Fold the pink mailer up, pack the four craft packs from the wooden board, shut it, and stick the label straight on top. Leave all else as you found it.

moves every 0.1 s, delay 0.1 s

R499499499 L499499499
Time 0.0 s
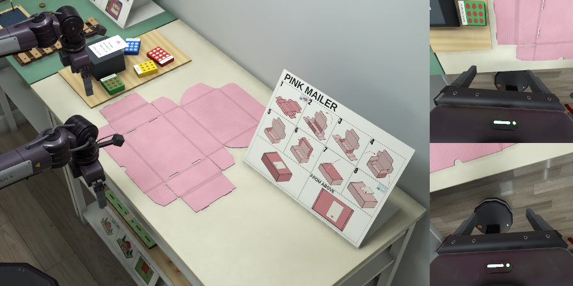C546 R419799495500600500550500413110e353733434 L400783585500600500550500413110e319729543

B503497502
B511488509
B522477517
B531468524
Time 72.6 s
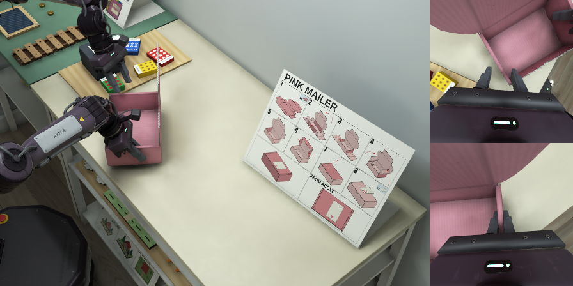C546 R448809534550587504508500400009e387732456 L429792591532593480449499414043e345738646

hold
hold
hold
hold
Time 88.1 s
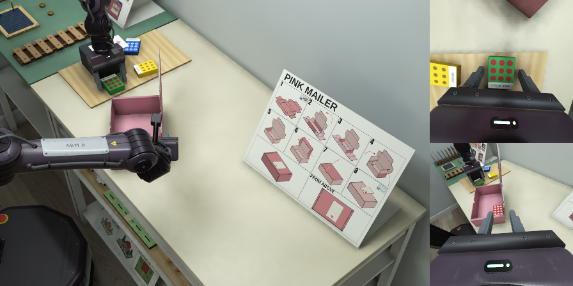C546 R462769515495550587600503504036e393703438 L414816620510598484415500447077e351710664

hold
L499499500500500499461
hold
L499499500500500500500
hold
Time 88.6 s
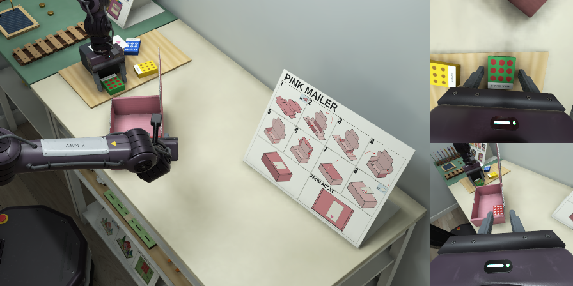C546 R462769515495550587600503504036e393703438 L414816620510598484415500447077e351710664

hold
hold
hold
hold
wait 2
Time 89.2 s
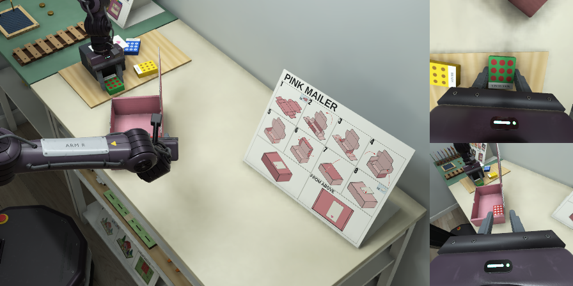C546 R462769515495550587600503504036e393703438 L414816620510598484415500447053e351710664

L500499499
hold
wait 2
L499484500
L499469499500499500500
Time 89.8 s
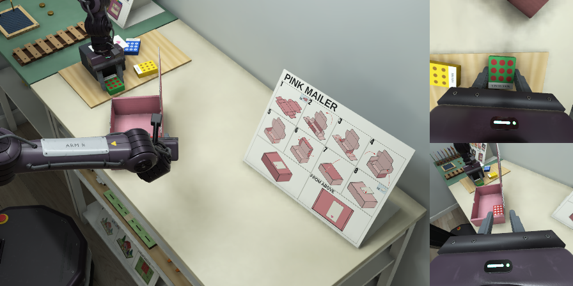C546 R462769515495550587600503504036e393703438 L414816620510598484415500447053e351710664

L503463495500495500500e502487504
L507467490500490500500e507493500
L512479486500486500500e511501496
L515491483500483500500e516508492
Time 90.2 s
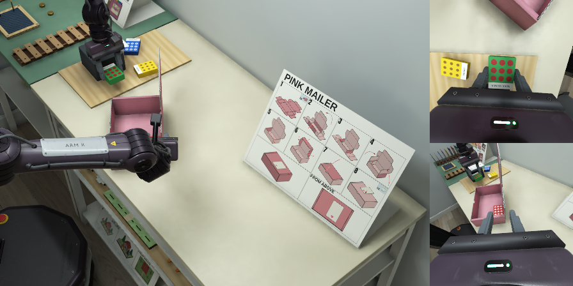C546 R462769515495550587600503504036e393703438 L415804618511598484418500443053e350705666

L517496483500482500500
L516496483500482500500
L514496483500482500500
L514496483500481500500
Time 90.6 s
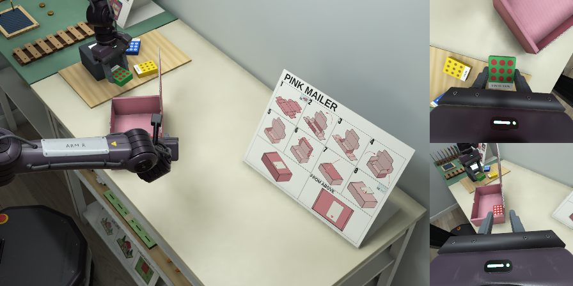C546 R462769515495550587600503504036e393703438 L422800611515598488435500424053e357708662

L515496483500481500500
L515496482500482500500
L515496483500482500500
L515496483500482500500
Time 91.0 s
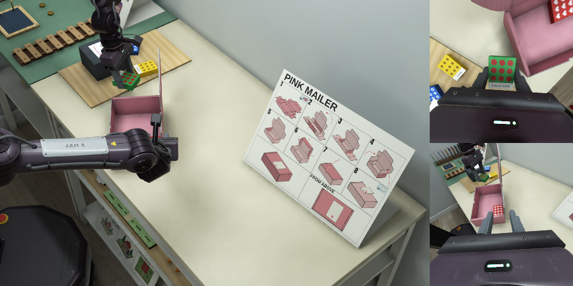C546 R462769515495550587600503504036e393703438 L430798603517598493463500407053e364713657

L515496483500482499500
L515496481500482499500
L516496474500482500500
L517496467500483500500e531504466
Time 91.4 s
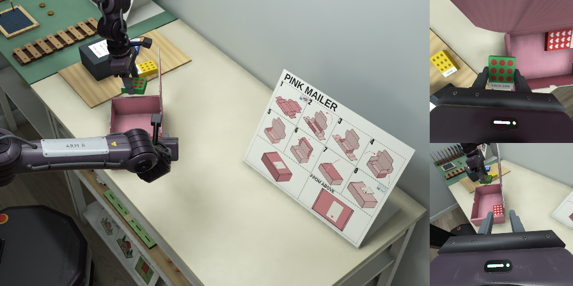C546 R462769515495550587600503504036e393703438 L437797595519598498490500401053e372717649

L516497459501488500500e534497463
L515499454500494500500e532497460
L510506460500498500500e522502464
L505512472
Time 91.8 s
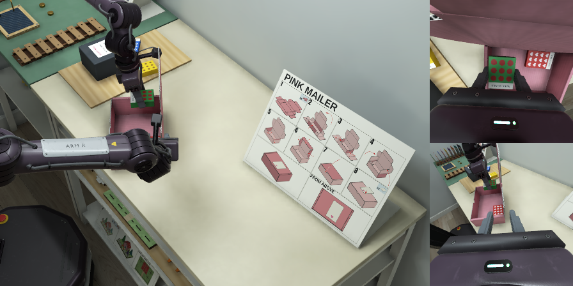C546 R462769515495550587600503504036e393703438 L445796578519598502508500400053e386717633

L502509486
hold
hold
hold
